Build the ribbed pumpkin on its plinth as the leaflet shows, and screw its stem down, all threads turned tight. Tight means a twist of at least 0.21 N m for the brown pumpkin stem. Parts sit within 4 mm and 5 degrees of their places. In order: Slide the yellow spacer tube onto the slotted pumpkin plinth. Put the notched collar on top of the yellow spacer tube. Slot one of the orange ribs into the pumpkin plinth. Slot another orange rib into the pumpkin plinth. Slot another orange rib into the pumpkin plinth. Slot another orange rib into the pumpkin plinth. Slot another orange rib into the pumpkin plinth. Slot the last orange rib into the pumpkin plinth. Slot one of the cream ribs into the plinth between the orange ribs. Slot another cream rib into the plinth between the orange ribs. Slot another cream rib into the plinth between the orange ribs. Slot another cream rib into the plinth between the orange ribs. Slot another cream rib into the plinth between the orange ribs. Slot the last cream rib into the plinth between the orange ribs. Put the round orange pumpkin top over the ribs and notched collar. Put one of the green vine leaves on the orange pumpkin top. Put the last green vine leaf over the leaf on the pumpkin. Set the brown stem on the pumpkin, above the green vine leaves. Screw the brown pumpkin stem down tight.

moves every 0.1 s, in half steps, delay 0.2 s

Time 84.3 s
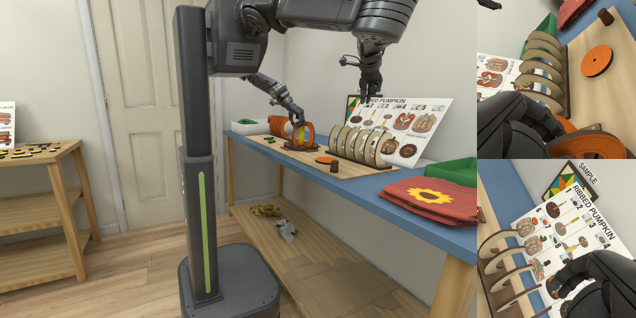C517 R617507457500600500562500578044t513511604i520568605m505568606r491534555l482533550e573462370 L575538526515598511424504565013t512474604i520449605m506448605r492466548l482466544e507466589

L492436499500502500500r500500502l500500501
L491414507502504499500t500501500i500498500m500499500r500500502l500500501
L494404535504510499500l500500501e476424524
L497410565506516498500i500499500l501500501e460412526
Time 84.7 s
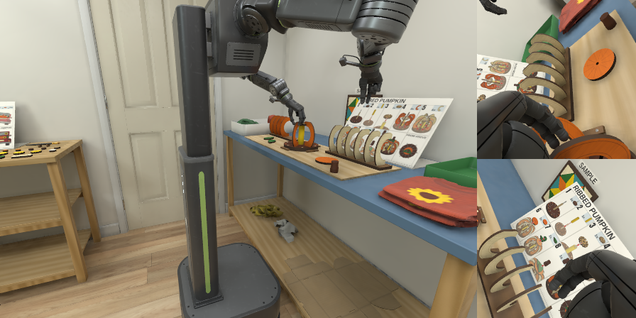C517 R617507457500600500562500578044t513511604i520568605m505568606r491534555l482533550e573462370 L574533526515598511425504566018t513476604i520446605m506445606r492467553l482467547e506463590

L499438600506520498500r500499502l501500502
L500468621505520496500
L501488636505520496500
L504496642506520495500l500500501
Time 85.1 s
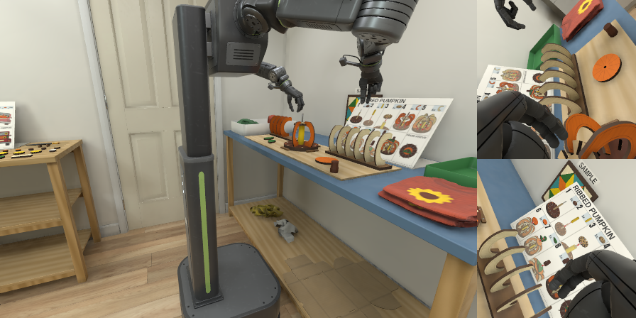C517 R617507457500600500562500578044t513511604i520568605m505568606r491534555l482533550e573462370 L573518535517598513431503572020t512477604i520444605m506444606r492467555l482467548e499450595

L504498642506520495500
L504498642506520495500
L502498640505522494500
L501500638505522494500
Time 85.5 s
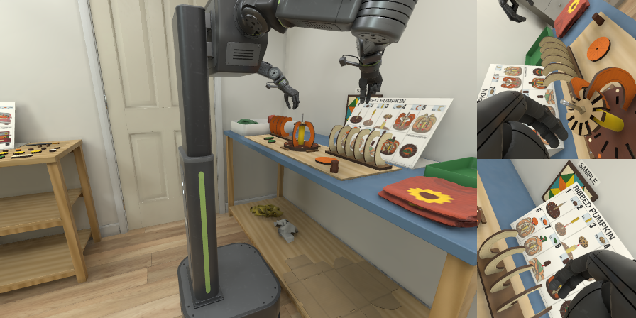C517 R617506457500600500562500578044t513511604i520568605m505568606r491534555l482533550e573462370 L575517560521597514440502580020t513477604i520445605m506444606r492466556l482467550e489445597

L500502637505522494500
L502510633507522492500
L501534618507522492500
L501558596508520494500e554532491
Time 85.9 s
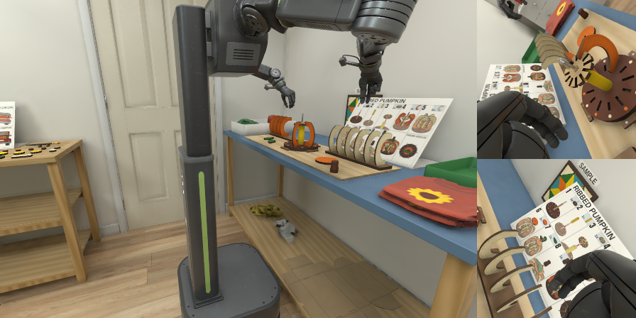C517 R617506457500600500562500578044t513511604i520568605m505568606r491534555l482533550e573462370 L576517585526596513451501587020t513477604i520445605m506444606r492466556l482467550e486448597

L499564564505514496500
L499552534505508496500
L497532512504504499500
L498514501
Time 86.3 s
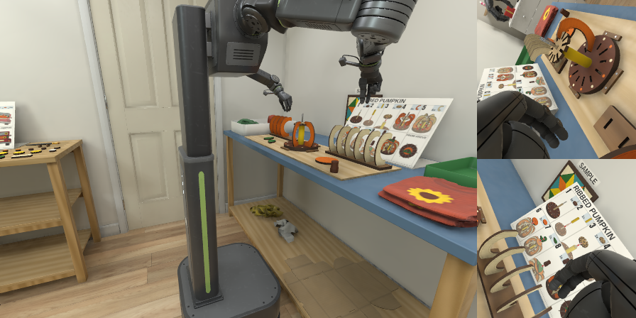C517 R617506458500600500562500578044t513511604i520568605m505568606r491534555l482533550e573462370 L576525604532594512462501593020t513477604i520445605m506444606r492466556l482467550e494453595

hold
hold
hold
hold
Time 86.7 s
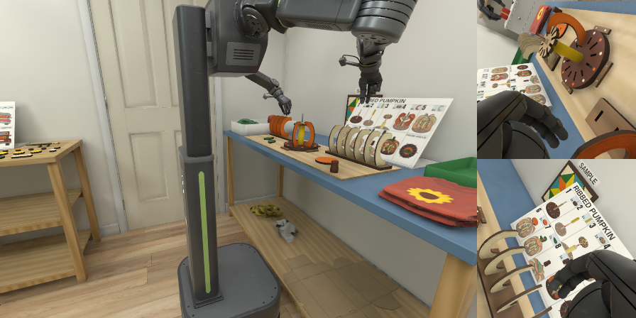C517 R617506457500600500562500578044t513511604i520568605m505568606r491534555l482533550e573462370 L576529606532594513464500593020t513477604i520445605m506444606r492466556l482467550e496455595

hold
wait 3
L499508496
L499520496
L498536497
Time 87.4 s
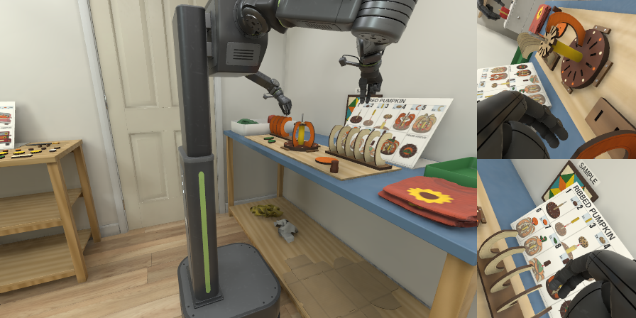C517 R617506457500600500562500578044t513511604i520568605m505568606r491534555l482533550e573462370 L577529606532594513464500593020t513477604i520445605m506444606r492466556l482467550e496455595

L496544498t500497500i500503500m500503500
L496544498t500495500i500505500m500506500
L498536497i500505500
L499520498500500500500t500496500i500506500m500506500
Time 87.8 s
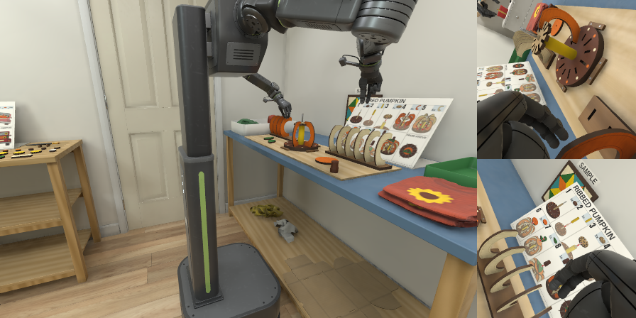C517 R617506457500600500562500578044t513511604i520568605m505568606r491534555l482533550e573462370 L576536605532594513464500593017t513476604i520446605m506446606r492466556l482467550e498458594

L499508498t500496500i500506500m500506500
Lt500496500i500506500m500506500
Lt500496500i500506500m500506500
Lt501494498i499504499m499504498r500500499
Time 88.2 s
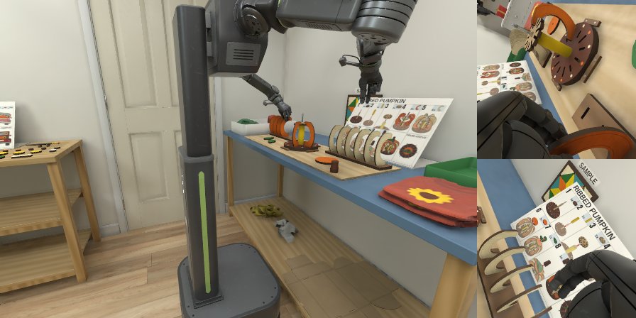C517 R617506457500600500562500578044t513511604i520568605m505568606r491534555l482533550e573462370 L577540605532594512464500593005t513471605i520453606m506453606r492466556l482467550e500461593

Lt502479491i498510495m499510494r500500498l500500498
Lt505466481i496515491m498515489
L499496498t505464478i496517490m498517489r500500497
L499488498t505464478i495518491m497518489l501500498
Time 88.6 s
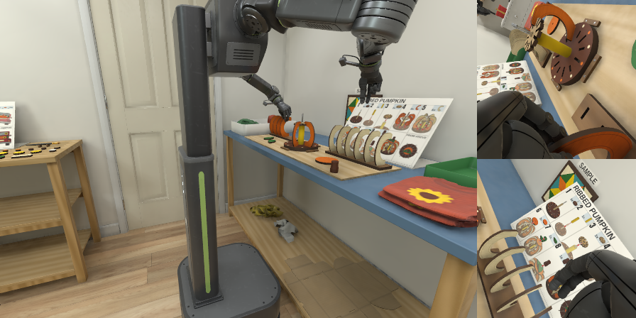C517 R617506457500600500562500578044t513511604i520568605m505568606r491534555l482533550e573462370 L577540605532594513464500593001t513469604i520456605m506456605r492466555l482467549e500461593

L499476498r500500498
L498460497r500500498l501500498
L495444494500502500500i495519490r500500498l500500498
L492426481499508498500
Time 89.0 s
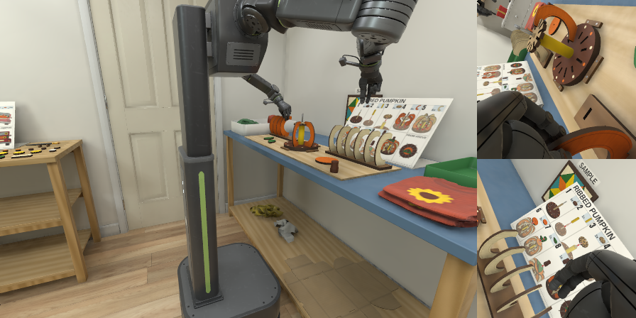C517 R617506457500600500562500578044t513511604i520568605m505568606r491534555l482533550e573462370 L577537605532594513464500593000t513468604i520455605m506456605r492466552l483467547e499461593

L488416459498516497500m498519488r500500498l500500498
L481436426499524496500
L475464396499528496500
L471486378498530497500r500499498l500499499
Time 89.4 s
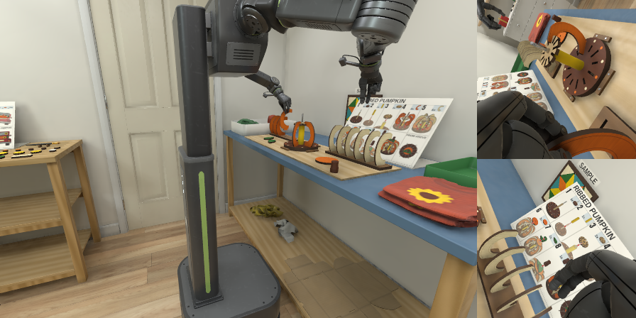C517 R617506457500600500562500578044t513511604i520568605m505568606r491534555l482533550e573462370 L575525601534594510470500595000t512468604i521456605m505455606r492466550l482467545e493455595

L469496372498530497500
L469502372496530495500
L468506371495530496500e493498501
L468510371495530496500t506466479i494519490r499499499l500499499
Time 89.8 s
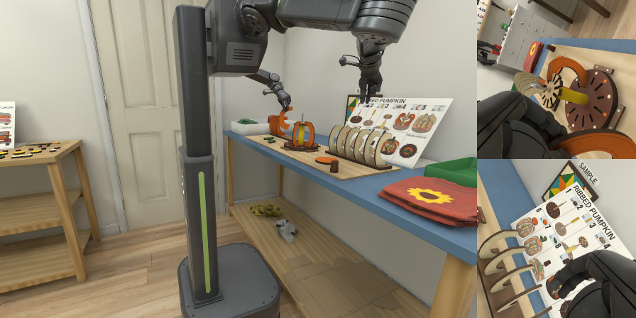C517 R617506457500600500562500578044t513511604i520568605m505568606r491534555l482533550e573462370 L570522580537593504487501599000t512468604i521456605m505455606r492465548l482466544e486452596

L469516372495530496500
L471522378496530498500
L474524391496528498500
L479522415496522498500
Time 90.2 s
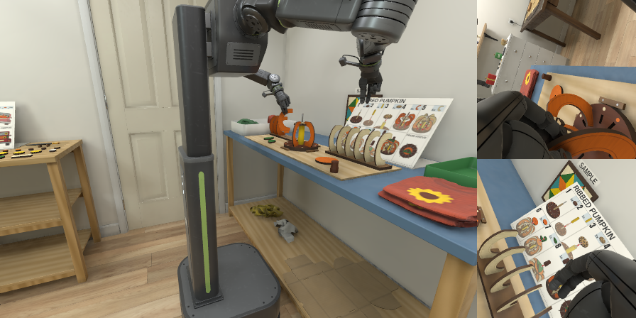C517 R617506457500600500562500578044t513511604i520568605m505568606r491534555l482533550e573462370 L565524557539592495505503600000t512468604i520455605m505455606r491464547l482465543e486452596

L485516441496514498500
L490508467499508498500
hold
hold
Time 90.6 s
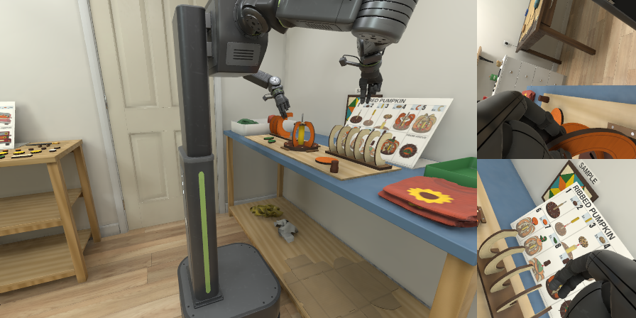C517 R617507457500600500562500578044t513511604i520568605m505568606r491534555l482533550e573462370 L562528543539591489517505598000t512467604i520455605m505455606r491464547l482465543e489456596

hold
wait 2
L510510497496502501500
L522520496491504502500
L528528496490504500500e538522491
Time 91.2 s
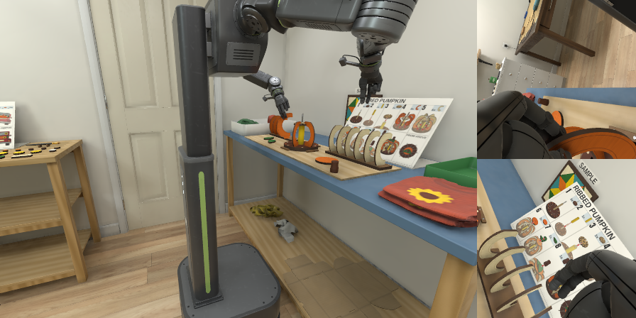C517 R617507457500600500562500578044t513511604i520568605m505568606r491534555l482533550e573462370 L561528542539591489518504598000t512467604i520455605m505455606r491464547l482465543e490456595

L523528497493502501500e534518491
L513520497
hold
hold
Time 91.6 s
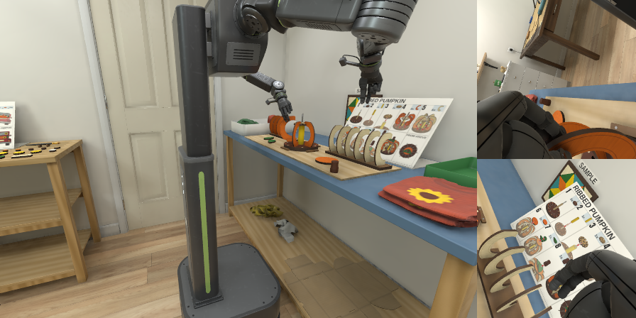C517 R617507457500600500562500578044t513511604i520568605m505568606r491534555l482533550e573462370 L566533542538591483520510597000t512467604i520455605m505455606r491464547l482465543e495459594

hold
hold
hold
hold
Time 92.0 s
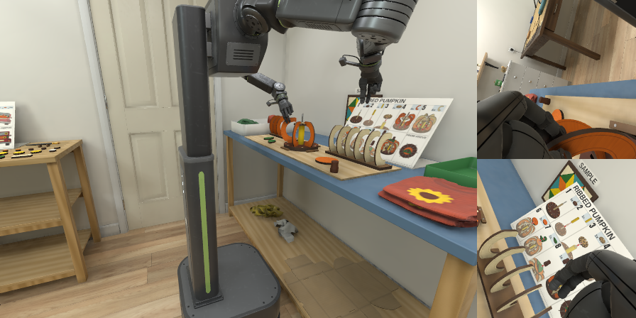C517 R617506457500600500562500578044t513511604i520568605m505568606r491534555l482533550e573462370 L566534541538591483520510597000t512467604i520455605m505455606r491464547l482465543e496460594

L498498501
hold
hold
L497500500t506466480i495520489m498519487
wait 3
L497500500
L497502500
L497510500
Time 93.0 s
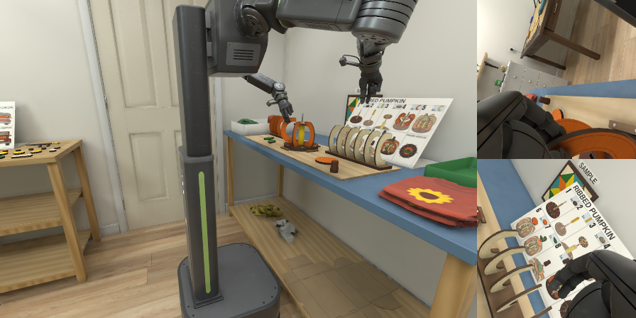C517 R617507457500600500562500578044t513511604i520568605m505568606r491534555l482533550e573462370 L566534542538591483520510597000t513468604i520456605m506455605r491464547l482465543e496460594

L497516500
L497514500
hold
L499500498
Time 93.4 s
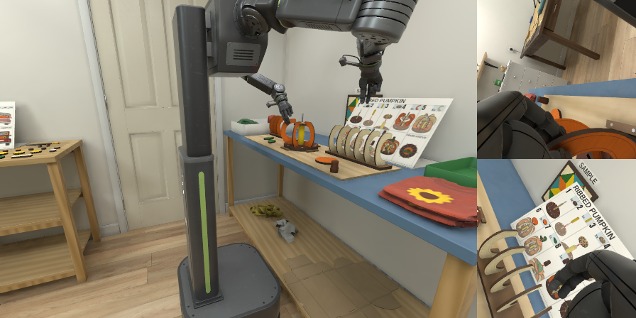C517 R617506457500600500562500578044t513511604i520568605m505568606r491534555l482533550e573462370 L566536542538591483520510597000t513468604i520456605m506455605r491464547l482465543e496461593

hold
hold
L503500498501500504500
L509502498502500509500
L512502499501500512500
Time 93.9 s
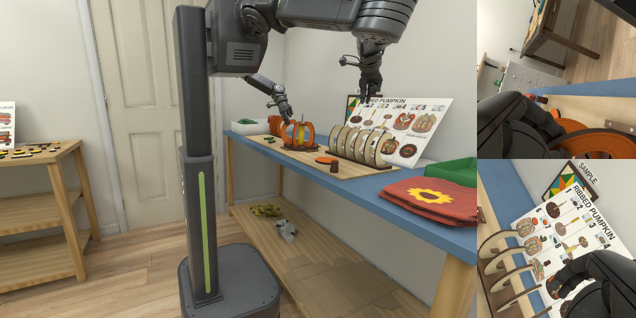C517 R617506457500600500562500578044t513511604i520568605m505568606r491534555l482533550e573462370 L566537542538591483520510598000t513468604i520456605m506455605r491464547l482465543e497461593

L510504500501500512500t504474487i496516492m498515491
L506504498t501490497i499505498m499505498
L502504499t500501500i500499500m500499500
L499502498t500501500i500498500
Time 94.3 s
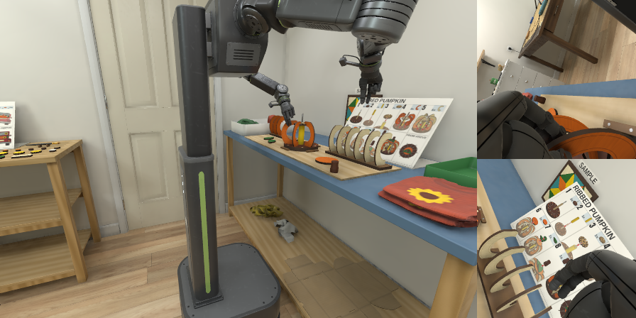C517 R617507457500600500562500578044t513511604i520568605m505568606r491534555l482533550e573462370 L568537541532593484519511598000t513468604i520456605m506455605r491464547l482465543e500462592

Lt500501500i500498500m500498500
Lt500502500i500498500m500498500
Lt500505500i499494500m500493500r500501501l500500501
Lt500508500i500493500m500492499r500502503
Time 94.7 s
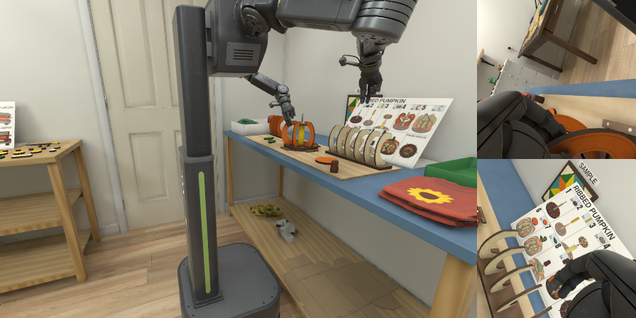C517 R617506457500600500562500578044t513511604i520568605m505568606r491534555l482533550e573462370 L568538541531594484519511598005t512470604i520453606m506453606r491464547l482465543e501462592

L497496500t500505500r500501505l500501503
L491484502t500502500m500497500l501503504
L488468504r500500502l501502505
L485440507r500500502
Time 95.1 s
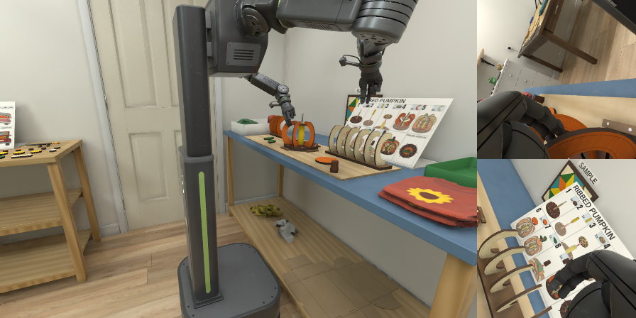C517 R617507457500600500562500578044t513511604i520568605m505568606r491534555l482533550e573462370 L568538541531594484519511598018t512477604i520446606m506445605r491466551l482466545e501462592

L483420511500494500500t500501500i500499500e468460515
L487428523501472502500r500500502l500500501e454456516
L494452535501448504500r500500502l500500501
L500476546501432507500l500500501
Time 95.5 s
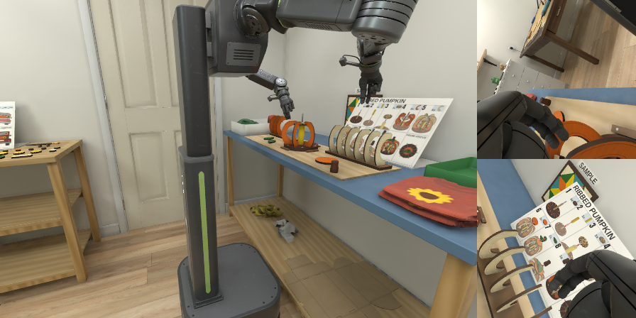C517 R617507457500600500562500578044t513511604i520568605m505568606r491534555l482533550e573462370 L566527543532594485517510598019t512477604i520445606m506445606r491466553l482467549e497457594

L502490552501424507500m500499500
L503496553499420506500r500500501
L505498552501420504500
L504498550499420506500
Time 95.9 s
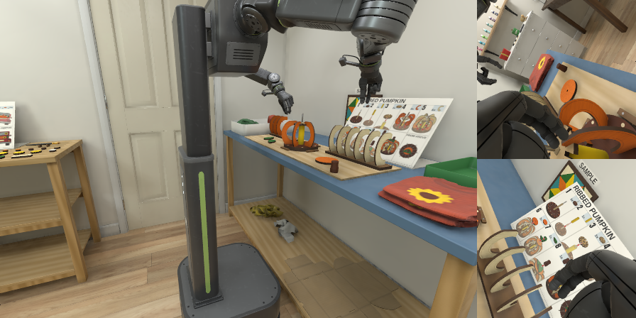C517 R617506457500600500562500578044t513511604i520568605m505568606r491534555l482533550e573462370 L566523552531595499475509597020t512477604i520445606m506445606r491466555l482468550e487452596

L502498549498420507500
L504498550496420505500
L504498550496420505500
L506496554497420502500
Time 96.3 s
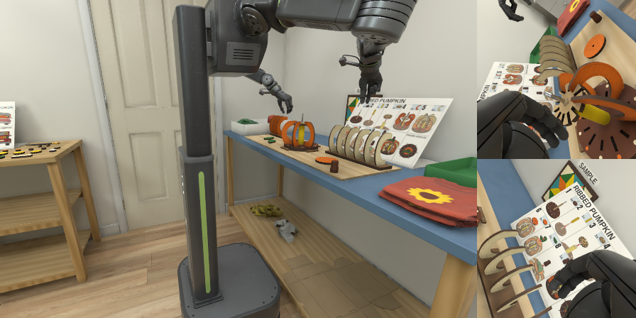C517 R617506457500600500562500578044t513511604i520568605m505568606r491534555l482533550e573462370 L567523562524596513432507573020t512477604i520445606m506444606r491466555l482467550e480449597

L507496555497420502500
L507498555497418502500
L507498555497418502500e516508501
L506498556497418502500
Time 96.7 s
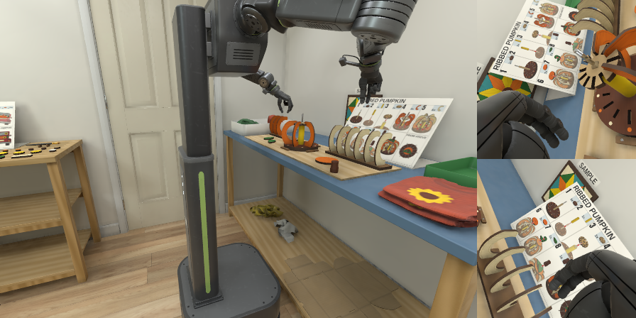C517 R617506457500600500562500578044t513511604i520568605m505568606r491534555l482533550e573462370 L568523571513597519406506533020t512477604i520445606m506444606r491466555l482467550e477450596

L506498556496418501500
L504498558496418501500
L506498556496418501500
L504500558496418501500
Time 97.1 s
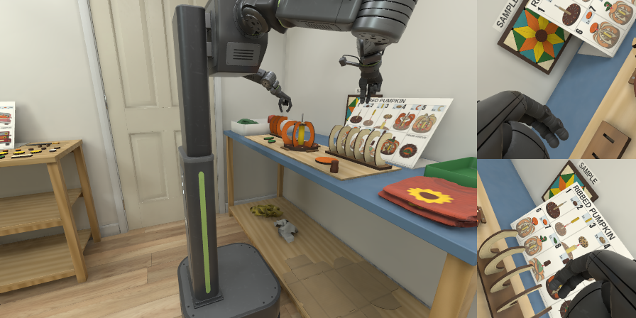C517 R617507457500600500562500578044t513511604i520568605m505568606r491534555l482533550e573462370 L569523581502598519402505483020t512477604i520445606m506444606r491466555l482467550e480452596

L503500556494420499500
L503500556494420499500e548510496
L503498556494418499500e552506495
L503498556496418498500
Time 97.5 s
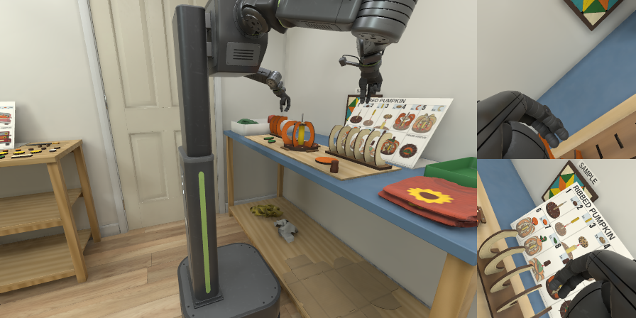C517 R617506457500600500562500578044t513511604i520568605m505568606r491534555l482533550e573462370 L570523592494599514422504438020t512477604i520445606m506444606r491466555l482467550e486454596

L502500554496418498500e555502493
L500502553496420498500e568474493
L502500554498420497500e581450490
Re503494500 L501496557499420496500e582442485
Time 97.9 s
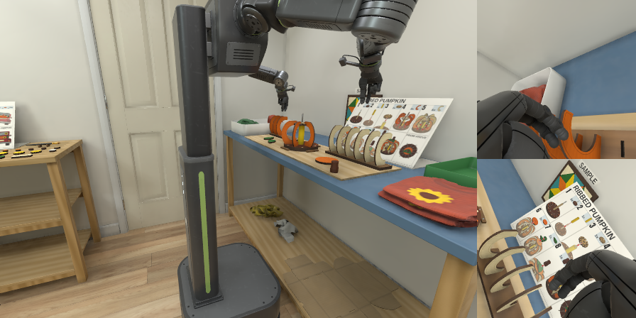C517 R617507457500600500562500578044t513511604i520568605m505568606r491534555l482533550e573462370 L571523601491599506461502408020t512477604i520445606m506444606r491466555l482467550e494455595

L500494558499418496500e581452480
L500502556499422496500e577470476
L500512548502430496500e570490473
L500526533500452497500e557504476
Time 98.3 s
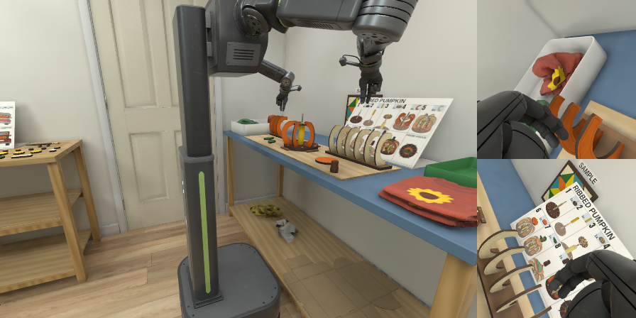C517 R617506457500600500562500578044t513511604i520568605m505568606r491534555l482533550e573462370 L572523611493600499509500400020t512477604i520445606m506444606r491466555l482467550e507447593

L498532517502474499500e545508480
L496524505
L497510500
hold
